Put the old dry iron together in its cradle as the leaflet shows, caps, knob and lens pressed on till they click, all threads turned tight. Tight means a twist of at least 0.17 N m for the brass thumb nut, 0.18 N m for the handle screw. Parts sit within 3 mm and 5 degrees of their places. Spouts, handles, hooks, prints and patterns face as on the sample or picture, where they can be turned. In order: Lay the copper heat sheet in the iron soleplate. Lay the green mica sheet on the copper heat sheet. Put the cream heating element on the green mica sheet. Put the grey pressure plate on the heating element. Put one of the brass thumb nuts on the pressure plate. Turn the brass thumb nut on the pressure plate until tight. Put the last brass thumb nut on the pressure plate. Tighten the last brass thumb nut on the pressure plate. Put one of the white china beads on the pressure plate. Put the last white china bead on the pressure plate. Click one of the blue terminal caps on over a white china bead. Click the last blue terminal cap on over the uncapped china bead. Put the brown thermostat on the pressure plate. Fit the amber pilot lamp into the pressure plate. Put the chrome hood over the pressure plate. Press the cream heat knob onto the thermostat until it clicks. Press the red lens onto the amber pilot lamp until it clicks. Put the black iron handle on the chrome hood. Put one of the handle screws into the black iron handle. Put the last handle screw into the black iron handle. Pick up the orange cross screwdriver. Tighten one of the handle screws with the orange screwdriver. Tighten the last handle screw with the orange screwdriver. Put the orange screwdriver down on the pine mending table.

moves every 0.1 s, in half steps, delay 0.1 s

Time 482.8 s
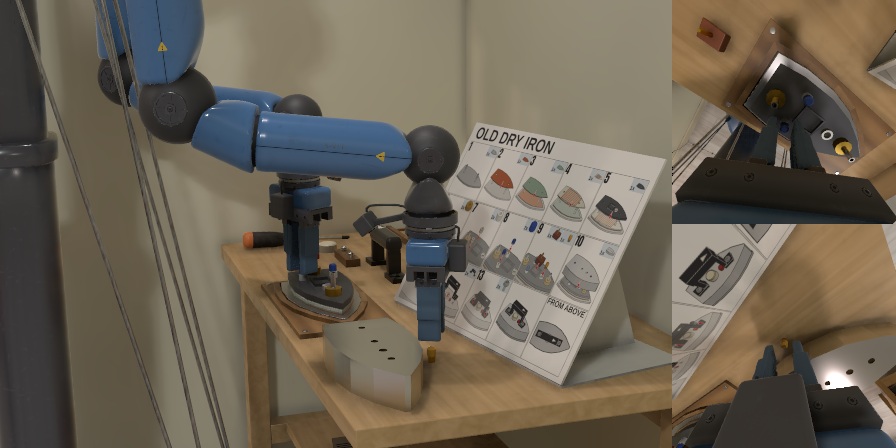C513 R529619594500600500479500402026e451542598 L484616667500600500567500426022e415542704

hold
L499486502
L499472504500498500500
L499464522500486500500
L498462539500474500500
L497466548500468500500
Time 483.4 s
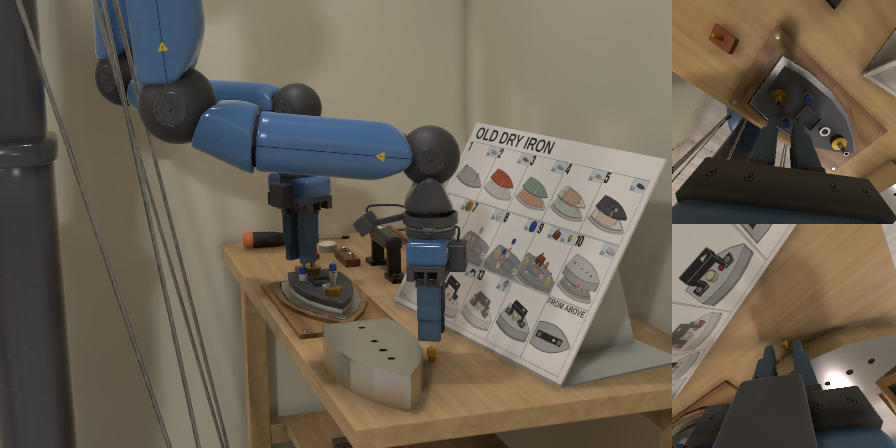C513 R529619594500600500479500402026e451542598 L484609671500600500572500431022e412542705

L497472550500464500500
L497474550500462500500
L497474550502462501520
L498476549503464500500
L497478550503464500500
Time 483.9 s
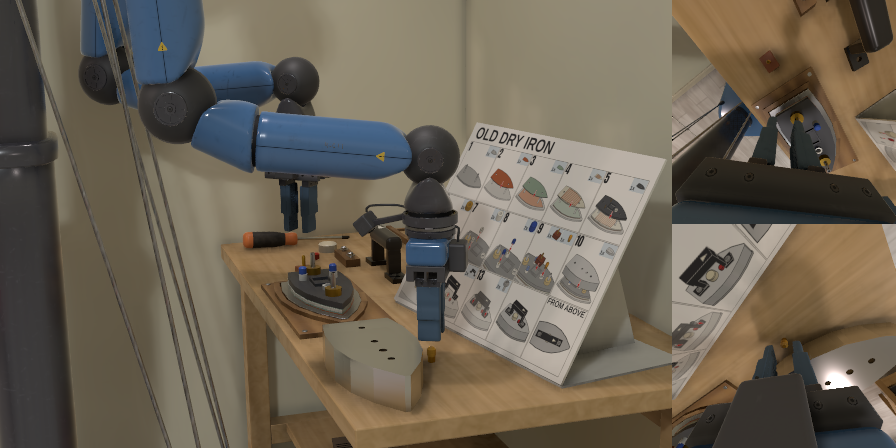C513 R529619595500600500479500402026e451542598 L484601684500600500592500460022e406541705

L498484553500462500500
L498492553500462500500
L498506553502464501500
L498520549502464501500
L499536534500464500500
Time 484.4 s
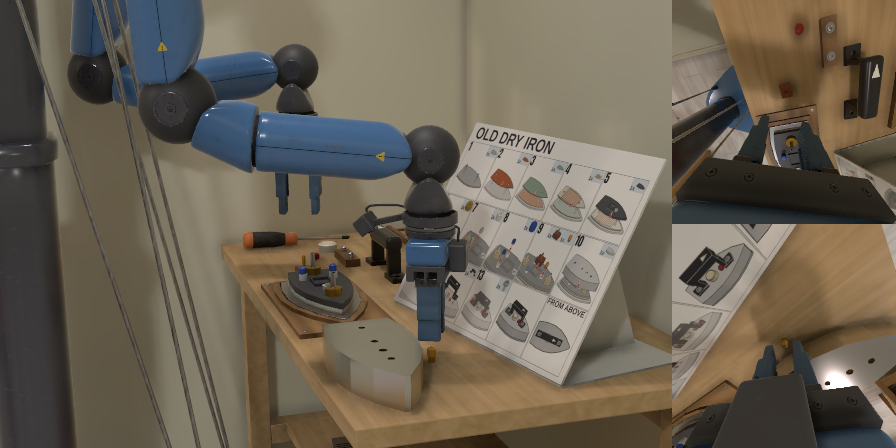C513 R529619594500600500479500402026e451542598 L483599698500600500600500491042e403541703

L500548523500464500500
L502554511501464498500
L502556504501466498500
L500548500500480500500
L500534497500492500500
